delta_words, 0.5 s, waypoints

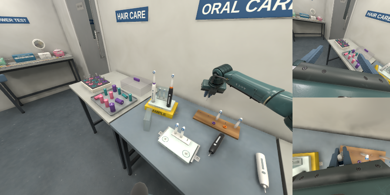R 388 364 557, 17 89 42, 93 0 -35, 12. L -483 129 271, -16 19 97, 98 -4 18, 110. Base. Head -3 34. Camera 521, 0 57 82, 100 0 0

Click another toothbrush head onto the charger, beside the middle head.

R up 7 tipaway 0 close 12 L right 0 B499501494
